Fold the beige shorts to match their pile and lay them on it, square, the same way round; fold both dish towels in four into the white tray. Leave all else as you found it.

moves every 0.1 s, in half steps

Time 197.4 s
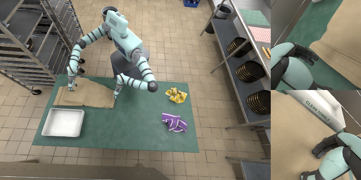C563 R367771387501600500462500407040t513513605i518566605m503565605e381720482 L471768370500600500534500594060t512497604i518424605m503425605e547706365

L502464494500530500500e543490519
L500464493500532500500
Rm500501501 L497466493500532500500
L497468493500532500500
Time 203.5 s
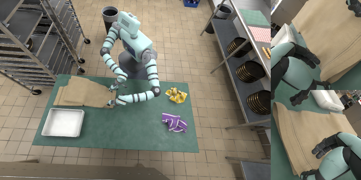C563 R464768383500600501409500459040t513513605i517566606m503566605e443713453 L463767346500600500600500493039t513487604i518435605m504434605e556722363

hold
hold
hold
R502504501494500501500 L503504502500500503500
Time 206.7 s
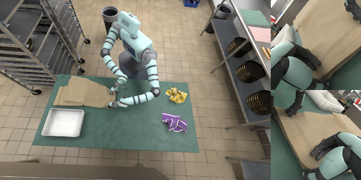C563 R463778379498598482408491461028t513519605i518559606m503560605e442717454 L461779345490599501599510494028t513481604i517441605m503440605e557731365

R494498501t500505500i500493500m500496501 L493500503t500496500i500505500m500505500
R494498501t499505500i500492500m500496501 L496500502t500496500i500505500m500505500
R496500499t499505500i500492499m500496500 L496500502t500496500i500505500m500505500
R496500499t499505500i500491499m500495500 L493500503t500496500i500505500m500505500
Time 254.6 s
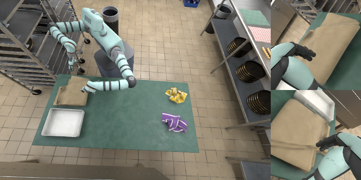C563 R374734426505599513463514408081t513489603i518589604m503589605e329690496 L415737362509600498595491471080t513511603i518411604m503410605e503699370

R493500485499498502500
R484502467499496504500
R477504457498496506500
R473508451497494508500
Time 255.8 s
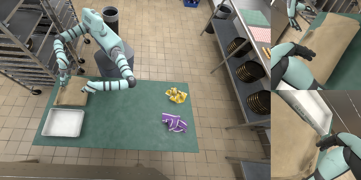C563 R355748390486599507478504403081t513489603i518589604m503589605e338708480 L415737362509600498595491471080t513511603i518411604m503410605e503699370

R468538448493490510500
R469540451496490509500
R471542457497492508500
R473546461498494506500
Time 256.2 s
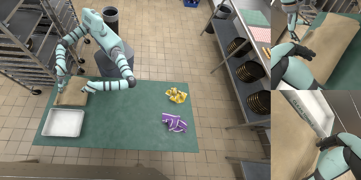C563 R348758379481598504484501401081t513489603i518589604m503589605e344714474 L415737362509600498595491471080t513511603i518411604m503410605e503699370

R477546467498494503500
R480544473498492503500
R482538480499494504500
R487532484498496503500
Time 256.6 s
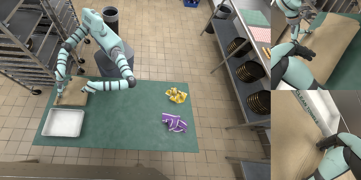C563 R344768372478598503489501401081t513489603i518589604m503589605e351719469 L415737362509600498595491471080t513511603i518411604m503410605e503699370

R493516493
R497502500
hold
hold
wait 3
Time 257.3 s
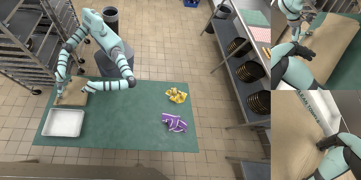C563 R343769371478597502489500401081t513489603i518589604m503589605e353720467 L415737362509600498595491471080t513511603i518411604m503410605e503699370

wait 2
R502498504
R500500503
R499500504
hold
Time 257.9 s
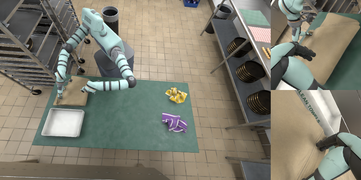C563 R343770371478597502489500401081t513489603i518589604m503589605e353720467 L415737362509600498595491471080t513511603i518411604m503410605e503699370

R501500506
hold
R500500503
R500500503
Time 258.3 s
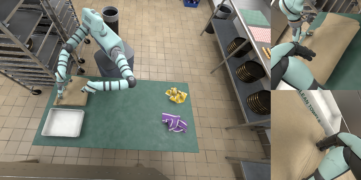C563 R343770371478597502489500401081t513489603i518589604m503589605e353720467 L415737362509600498595491471080t513511603i518411604m503410605e503699370

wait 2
Ri501499500
Rt500501500
Rm501501500
hold
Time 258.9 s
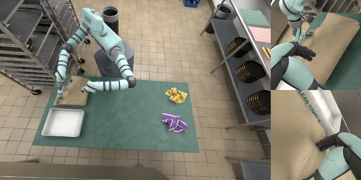C563 R343770371478597502489500401081t513489603i518590604m503589605e353721467 L415737362509600498595491471080t513511603i518411604m503410605e503699370

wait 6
Rt500501500i500498500
Ri500497500
Rt500502500i500496501m499500500
Ri500495502
Rt500502500i500493502
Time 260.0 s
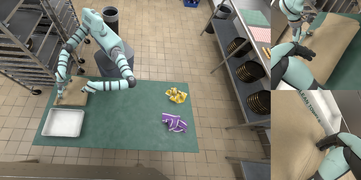C563 R343770371478597502489500401081t513490603i518588604m503590605e353721467 L415737362509600498595491471080t513511603i518411604m503410605e503699370

Rt500502500i500492502
Rt500503500i500492502
Rt501504501i500492502
Ri500492502
Rm501501501
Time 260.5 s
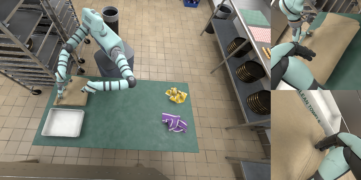C563 R343770371478597502489499401081t513493603i518583605m503589605e353720467 L415737362509600498595491471080t513511603i518411604m503410605e503699370

Ri500493501m501500500
Rt500501500i500493501
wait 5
R501502506
hold
R498504506i500494501
R498504506
Rt501500500
hold
R499502504
hold
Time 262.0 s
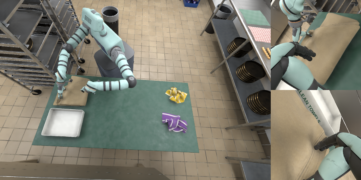C563 R343770371478597501489499401078t513494603i517580606m504589605e353721467 L415737362509600498595491471080t513511603i518411604m503410605e503699370

R498500506
R495500507
R494500505
R491500506
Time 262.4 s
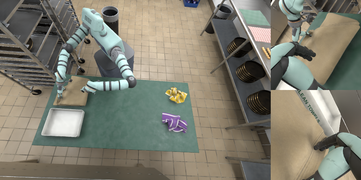C563 R343770371478598501489499401078t514494603i518579606m504589605e353721467 L415737362509600498595491471080t513511603i518411604m503410605e503699370

R490502507
R488502506
R487500505t499501500
R487500505i499497500
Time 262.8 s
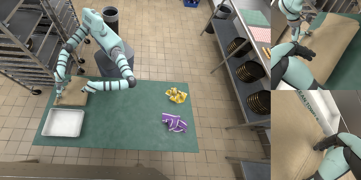C563 R341770371478598501490499401077t514494603i518578607m504589605e353720467 L415737362509600498595491471080t513511603i518411604m503410605e503699370

R488502506
R493502507502500501500i499499500
Rt499500500
Rt498500500i498498501
Ri498498500
Ri498499500
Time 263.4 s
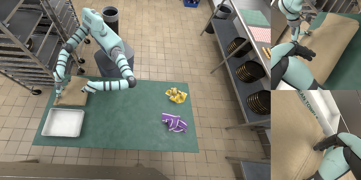C563 R340770371478598501490499401076t513495603i517577607m504589605e353720467 L415737362509600498595491471080t513511603i518411604m503410605e503699370

Ri498500500
Ri499500500
hold
Ri500501500
hold
Ri500501500
Ri500502499
hold
Ri500503499
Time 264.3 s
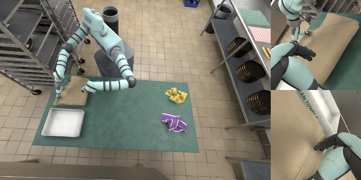C563 R340770371478597502490499401077t513495603i517579606m504589605e353720467 L415737362509600498595491471080t513511603i518411604m503410605e503699370

Ri500502500
Rt500501500i500502500
Ri500501500
Rt500501500
Rt500499500
Rt500499500
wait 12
Ri501501500
hold
hold
hold
Ri500501500
Rt499500500
hold
hold
R497500505
R493500503
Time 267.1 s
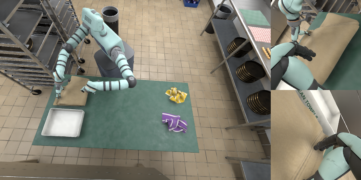C563 R339770371478597502490499401078t513494603i518579606m504590605e353720467 L415737362509600498595491471080t513511603i518411604m503410605e503699370

R490500503
R488500506
R487500505i499501500
R487500505
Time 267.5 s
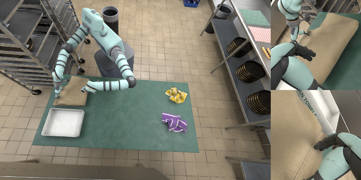C563 R337770371478597502490500401078t513494603i518581606m504590605e353720467 L415737362509600498595491471080t513511603i518411604m503410605e503699370

R488500506
R488500506
R491500506i499500500
R492500504
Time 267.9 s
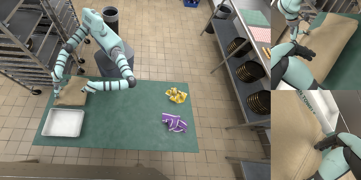C563 R335770371478598502490499401079t513494603i518581606m504590605e354720467 L415737362509600498595491471080t513511603i518411604m503410605e503699370

R494500505t500500499
hold
Ri498500500
Rt500501500
hold
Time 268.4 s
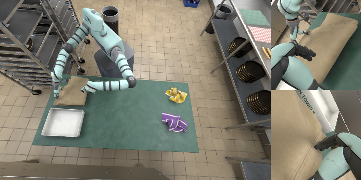C563 R335770371478598502490499401079t514494602i517582606m504590605e354720467 L415737362509600498595491471080t513511603i518411604m503410605e503699370

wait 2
Ri500500499
Rt501500500
hold
Ri500499500
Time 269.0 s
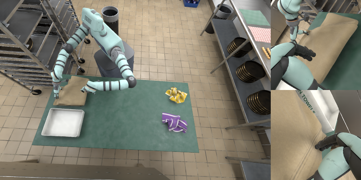C563 R335770371478597502490500401079t515494602i517582605m504589605e354720467 L415737362509600498595491471080t513511603i518411604m503410605e503699370

hold
Ri500497501
Ri500496501
Ri500495501
Rt500501500i500494501
hold
Ri500493502
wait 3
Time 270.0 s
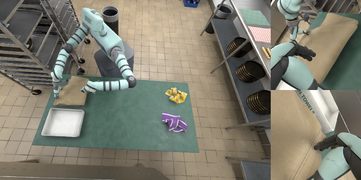C563 R335770371478597502490499401078t514494602i517580607m504590605e354720467 L415737362509600498595491471080t513511603i518411604m503410605e503699370

Rt499500500
Ri500496500
hold
Ri500497500
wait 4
R500480507
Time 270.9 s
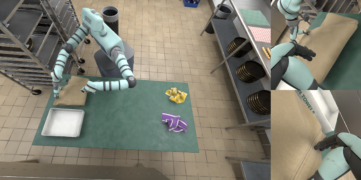C563 R335770371478597502490499401078t514494602i517580606m504589605e354720467 L415737362509600498595491471080t513511603i518411604m503410605e503699370

R501462508
R504450508503500500500t499499501i500501500
R506446512503502500500t499497502i500509499
R512446521501504498500t499497501i500511498
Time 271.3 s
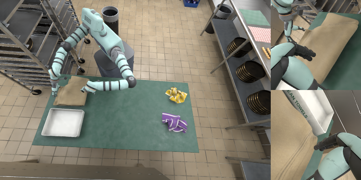C563 R336760373478597503488501401081t513492603i517583606m504589605e351716468 L415737362509600498595491471080t513511603i518411604m503410605e503699370

R520448531501506496500i500509498
R528450547501508491500t500498500e460480533
R536452560501508491500e455478542
R542454569503508492500
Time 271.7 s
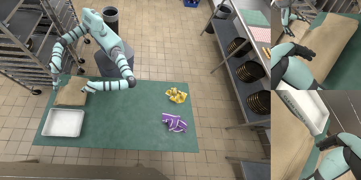C563 R342749383483598505483502401081t513489603i517589604m504589605e341711476 L415737362509600498595491471080t513511603i518411604m503410605e503699370

R545458574504510491500
R547464572504510491500
R544468569504510491500
R544470566505510489500
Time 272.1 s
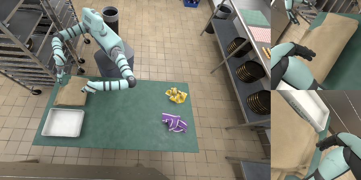C563 R351743397488599507477504403081t513489603i517589604m504589605e334707485 L415737362509600498595491471080t513511603i518411604m503410605e503699370

R547472565504510488500
R548474564504510488500
R546476562505510489500
R543480560506510492500
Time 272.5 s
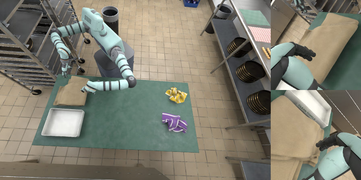C563 R362737412497599511469509405081t513489603i517589604m504589605e330701491 L415737362509600498595491471080t513511603i518411604m503410605e503699370

R543484557504508491500
R542488552504508491500
R538490547503506492500
R531492542503506495500
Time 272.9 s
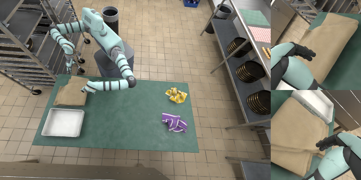C563 R371735423503599512465513407081t513489603i517589604m504589605e329695495 L415737362509600498595491471080t513511603i518411604m503410605e503699370

R528494537503506495500
R517496522
hold
R500498503
hold
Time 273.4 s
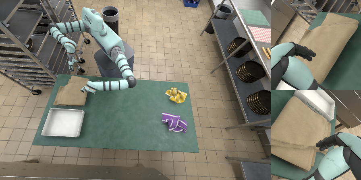C563 R374735426505599514463514408081t513489603i517589604m504590605e329692496 L415737362509600498595491471080t513511603i518411604m503410605e503699370

hold
hold
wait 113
B497503504
B490509513
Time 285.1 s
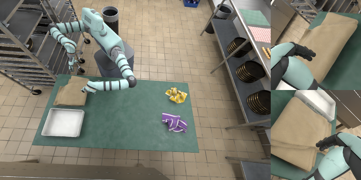C563 R375735425505599514464515408081t513489603i517589604m504590605e329692495 L416737362509600498596491472080t513511603i518411604m503410605e504699371

B481517524
B472525535
B464531544
B458536551
